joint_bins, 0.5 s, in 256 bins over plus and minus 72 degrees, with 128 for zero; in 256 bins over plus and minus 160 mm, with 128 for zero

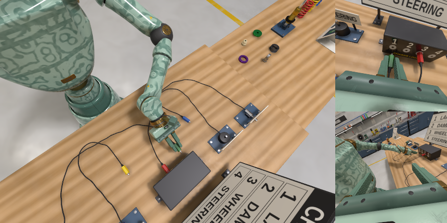R joints 23 49 14 113 -88 109 -72, 380 -261 332, 6 97 -25, 98 -9 -15, 110. L joints 59 35 -74 87 26 -65 -88, 650 209 53, 81 5 -58, 7 -100 0, 16. Torso joints 358. Base. Camera 709 83 724, -28 26 -92, 60 80 4

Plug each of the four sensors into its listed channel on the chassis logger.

128 128 128 128 128 128 128 255 130 125 128 121 129 132 125 1 128 128 128 128
